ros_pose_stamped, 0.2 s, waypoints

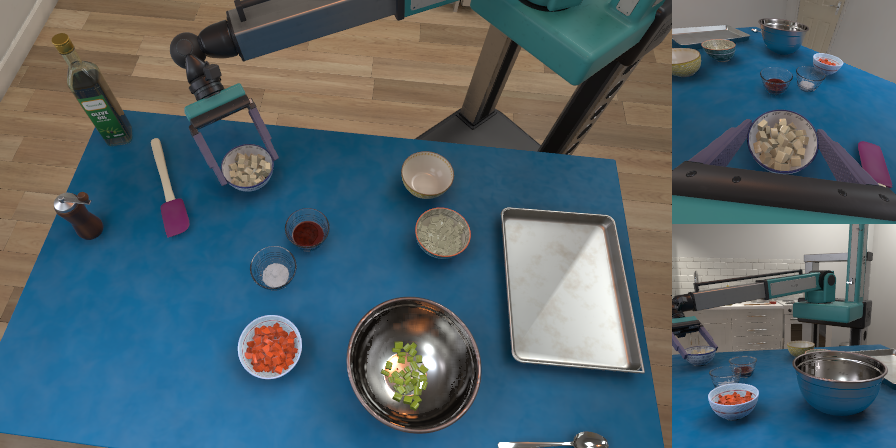R 854 -81 937, 9 83 -55, 99 -11 0, 113. Camera 1079 508 1826, -29 -36 -89, -79 62 0
pose: {position: {x: 0.8543, y: -0.0809, z: 0.9366}, orientation: {x: -0.656, y: -0.586, z: -0.353, w: 0.319}}
gripper: {position: 0.1127}

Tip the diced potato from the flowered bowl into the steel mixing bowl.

pose: {position: {x: 0.8557, y: -0.0690, z: 0.9725}, orientation: {x: -0.656, y: -0.586, z: -0.353, w: 0.318}}
gripper: {position: 0.1029}
